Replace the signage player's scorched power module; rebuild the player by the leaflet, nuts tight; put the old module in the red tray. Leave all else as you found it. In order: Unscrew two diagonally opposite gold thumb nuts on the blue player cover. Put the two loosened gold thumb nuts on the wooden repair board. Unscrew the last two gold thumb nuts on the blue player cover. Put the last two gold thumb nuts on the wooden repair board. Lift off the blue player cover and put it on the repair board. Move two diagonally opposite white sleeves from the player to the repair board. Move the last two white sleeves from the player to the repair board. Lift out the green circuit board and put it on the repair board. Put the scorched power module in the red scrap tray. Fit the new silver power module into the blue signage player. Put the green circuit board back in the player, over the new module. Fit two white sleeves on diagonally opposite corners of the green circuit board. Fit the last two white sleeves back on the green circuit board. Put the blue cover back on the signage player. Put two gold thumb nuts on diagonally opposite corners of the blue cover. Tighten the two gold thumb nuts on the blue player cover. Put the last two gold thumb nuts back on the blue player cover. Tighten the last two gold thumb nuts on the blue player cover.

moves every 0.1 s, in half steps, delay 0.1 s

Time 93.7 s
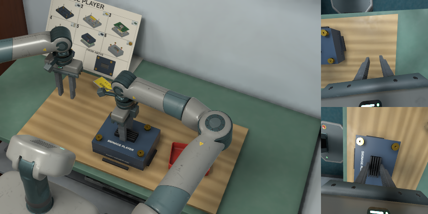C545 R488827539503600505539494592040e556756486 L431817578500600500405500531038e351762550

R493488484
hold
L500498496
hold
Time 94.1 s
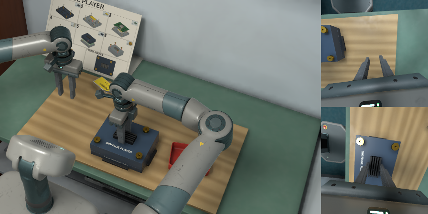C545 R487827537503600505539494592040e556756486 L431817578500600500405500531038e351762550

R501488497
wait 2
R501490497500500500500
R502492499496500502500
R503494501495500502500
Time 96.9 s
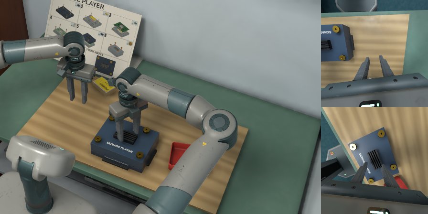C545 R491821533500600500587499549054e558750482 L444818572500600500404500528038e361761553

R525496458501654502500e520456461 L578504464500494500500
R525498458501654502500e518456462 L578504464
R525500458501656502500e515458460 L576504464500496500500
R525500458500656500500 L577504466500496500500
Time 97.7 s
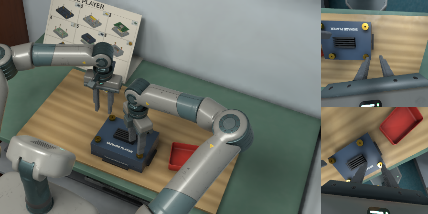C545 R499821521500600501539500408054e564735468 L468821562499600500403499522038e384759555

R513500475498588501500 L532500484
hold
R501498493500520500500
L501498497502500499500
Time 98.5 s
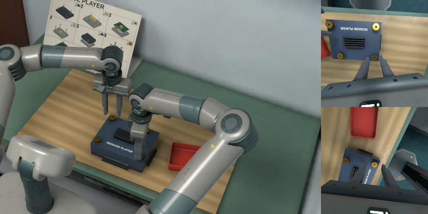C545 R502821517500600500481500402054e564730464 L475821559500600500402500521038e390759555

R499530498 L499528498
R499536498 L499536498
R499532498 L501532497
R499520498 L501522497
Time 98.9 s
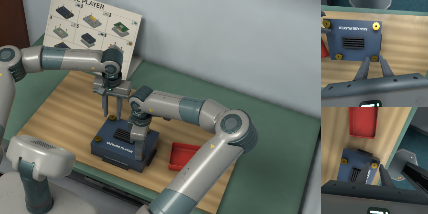C545 R502825517500600500481500402038e564732465 L475824559500600500402500521038e390761555

hold
hold
hold
hold
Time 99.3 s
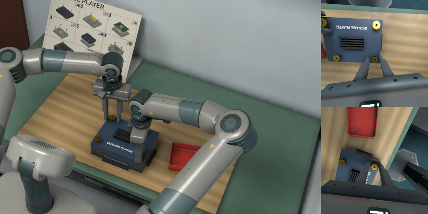C545 R502827516500600500481500402038e565733466 L475827559500600500402500521038e390763556

hold
L497498499
hold
R497498499
L497498499
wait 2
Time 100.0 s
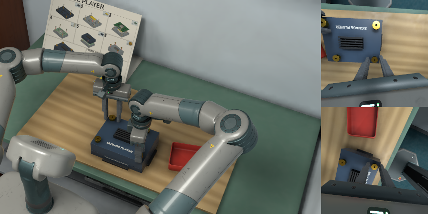C545 R502827517500600500481500402038e564733466 L475827559500600500402500521038e390763556

hold
R499498498500498500475 L499498498500498500475
R499498498500490500500 L499498498500490500500
R499498498500452500500 L499498498500452500500
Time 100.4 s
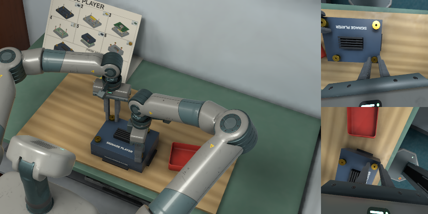C545 R501827517500600500482500402023e564733466 L475827559500600500402500520024e390763556

R499498498500408500500 L499498498500408500500e503486497
R501498497500372500500 L499498498500372500500
R501498497500354500500e519544509 L499498498500354500500
R501498497500348500500 L499498498500348500500
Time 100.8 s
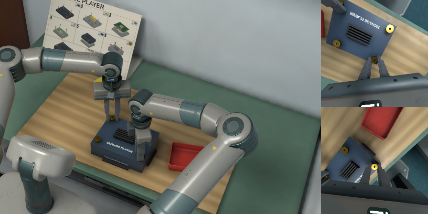C545 R501827517500600500529500404022e566737467 L475827559500600500404500472022e390761555

R501498497500344500500 L499498498500344500500
R501498497500344500500 L499498498500344500500e504476494
R502498499500344500500 L499498498500344500500
R502498499500344500500e512538508 L499498498500344500500
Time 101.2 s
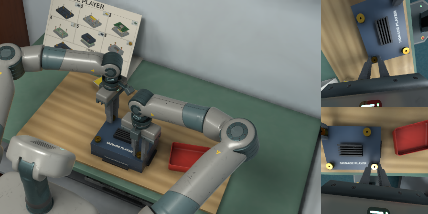C545 R502827516500600500591500459022e569743468 L475827559500600500457500410022e390758554

R502498499500344500500 L499498498500344500500
R502498499500344500500 L499498498500342500500
R502498499500344500500e510536509 L500498500500342500500e507472490
R502498499500344500500 L500498500500344500500
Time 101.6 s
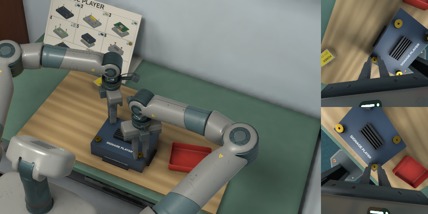C545 R502827516500600500591500541022e571749469 L475827559500600500540500408022e390754553

R502498499500344500500 L500498500500344500500
R502498499500344500500e506536508 L500498500500344500500
R502498499500342500500 L500498500500342500500
R502498499500342500500e503530507 L500498500500342500500
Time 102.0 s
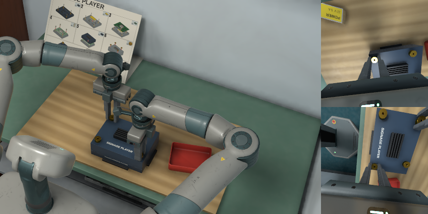C545 R502827517500600500529500596022e573755470 L475827559500600500595500470022e390749552

R502498499500344500500 L500498500500344500500e511466486
R500498500499344498500 L500498500500344500500
R500498500499344498500 L500498500500344500500
R500498500500352500500e500528509 L500498500500350500500
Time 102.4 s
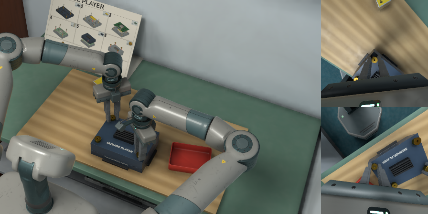C545 R502827517500600500446500584022e573759471 L475827559500600500585500552022e392743550

R500498500500390500500 L500498500501390502500
hold
hold
hold
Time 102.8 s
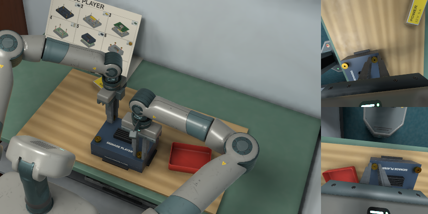C545 R502827517500600500409500542022e574763472 L475827559500600500544500590022e393739548

hold
hold
R502498499502548499512 L499498498500546500512
R502498499502596499500 L499498498500594500500
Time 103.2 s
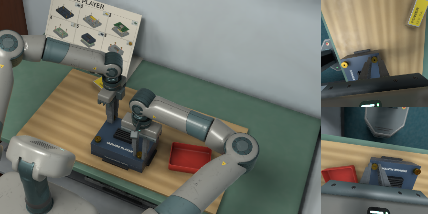C545 R502827517500600500409500541025e574763472 L475827559500600500543500590022e393738547

R499500498500634500500e497476497 L499498498500634500500e493534514
R497498497500648500500 L499498498500650500500
R497498497500652500500 L500498500500656500500
R499498498500654500500e494472496 L500498500500658500500
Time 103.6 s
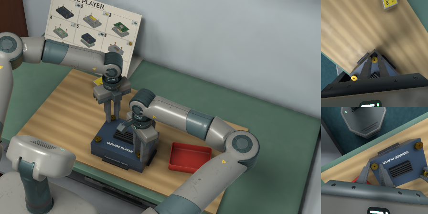C545 R502827517500600500456500590034e573760471 L475827559500600500590500543034e392742549

R499500498500656500500 L497498499500656500500
R499498498500656500500 L497498499500656500500
R497498499500656500500e493470494 L499498498500656500500e497534512
R499498498502656499500 L499498498500656500500
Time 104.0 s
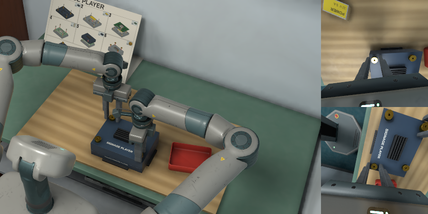C545 R502827517500600500538500593034e572755470 L475827560500600500592500460034e391748552

R499498498502658499500 L499498498500656500500
R498498496502658499500 L499498498500656500500
R499498498501656502500e492466492 L499498498500658500500e500530509
R499498498501656502500 L499498498500656500500
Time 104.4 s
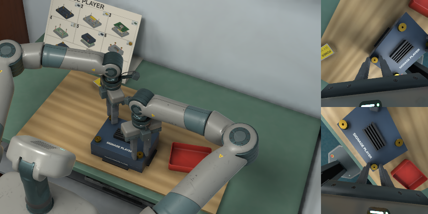C545 R502827517501600500595500532034e571750469 L475827559500600500530500405034e390753553

R499496498500656500500 L499498498500656500500
R499498498500656500500 L499498498500656500500
R499498498500656500500e484462494 L499500498500656500500e502526505
R499498498502656499500 L499498498500656500500
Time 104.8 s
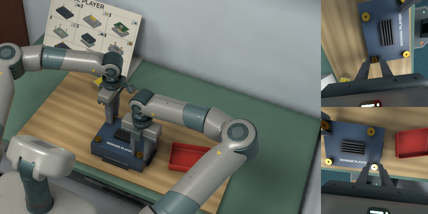C545 R502827517500600500586500450034e570744468 L475827559500600500448500415034e390757554

R499498498502656499500 L498500496500656500500
R498498496500656500500 L498498496500656500500
R499498498500650500500 L499498498500650500500
R499498498500610500500 L499498498500610500500e503514503
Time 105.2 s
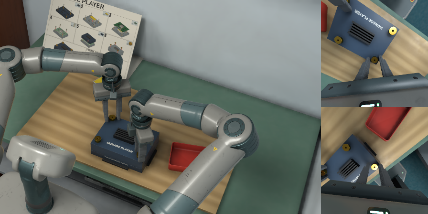C545 R502827517500600500519500402034e567737467 L475827559500600500402500483034e389761555

R499498498500564500500 L499500498500564500500
R499498498
R499498498 L499498498
hold
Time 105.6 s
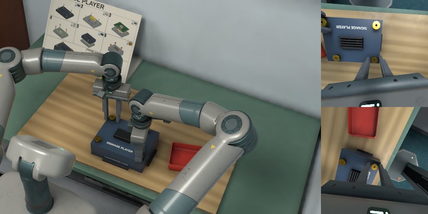C545 R502827517500600500482500402034e565734466 L475827559500600500402500520034e389763556

hold
R499498498500498500479 L499498498500498500479
R499498498500490500500 L499498498500490500500
R499498498500452500500e504512505 L499498498500452500500
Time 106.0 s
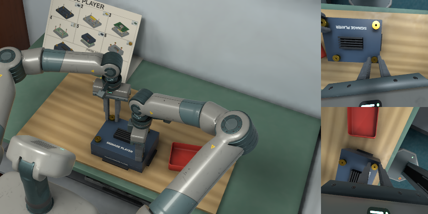C545 R502827517500600500482500402023e565734466 L475827559500600500402500520023e389763556

R500498500500408500500 L499498498500408500500
R500498500500372500500 L499498498500372500500
R500498500500354500500 L499498498500354500500
R500498500500346500500e517544510 L499498498500348500500e507478495
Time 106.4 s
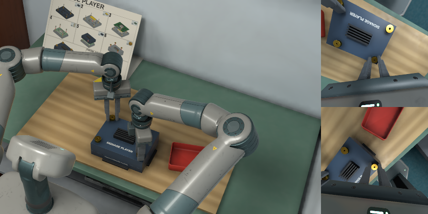C545 R502827517500600500530500404023e567737467 L475827559500600500404500472022e389762555

R499498498500344500500 L499498498500344500500
R499498498500344500500 L499498498500344500500
R499498498500344500500 L499498498500344500500
R499498498500344500500e512540508 L499498498500344500500e508474494
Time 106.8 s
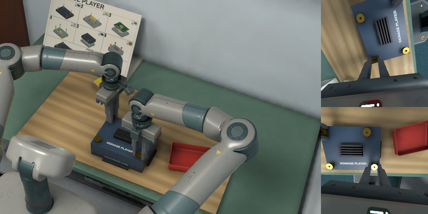C545 R502827517500600500591500459023e569743468 L475827559500600500457500410022e389758554

R499498498500344500500 L499498498500344500500
R501498497500344500500 L500498500500342500500
R501498497500344500500e510536507 L500498500500342500500
R501498497500344500500 L500498500500342500500
